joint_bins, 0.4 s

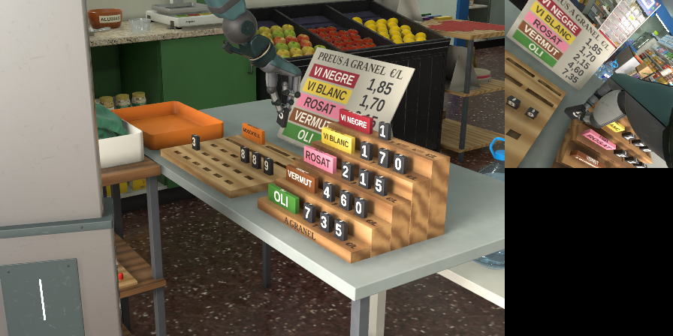R joints 72 37 111 -9 2, 254 -546 994, 4 -5 -100, 28 -96 6, 2, tips 15 34 124, 16 56 126, 6 45 64. Torso joints 746. Base. Camera -1323 -152 1398, 93 -18 -33, -20 -98 -1

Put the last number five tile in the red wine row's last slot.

155 133 100 148 92 0 128 128 128 128 128 128 128 128 128 128 128 128 128
